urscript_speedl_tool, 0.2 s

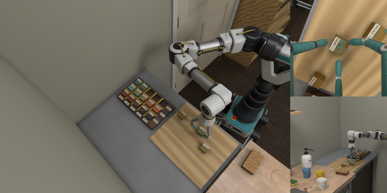R 196 1090 388, 0 100 0, -73 0 -69, 55, tips 0 -34 199, 29 17 199, -30 17 199. Base. Camera 1145, -10 87 49, 99 11 0

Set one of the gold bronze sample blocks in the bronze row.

speedl(in_tool([-0.001, 0.000, 0.052, 0.00, 0.00, 0.00]), a=5)
rq_move(174)
set_thumb([0.000, 0.000, 0.000])
set_index([0.000, 0.000, 0.000])
set_middle([0.000, 0.000, 0.000])
set_base([0.000, 0.000, 0.00])
